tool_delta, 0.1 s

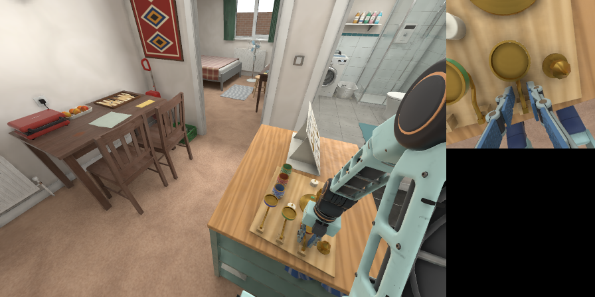R 316 660 260, -2 100 -4, 87 0 -50, 25. Base. Camera 1507, 0 63 78, 100 0 0

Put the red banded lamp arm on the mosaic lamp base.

R500500500500500500475 B500500500
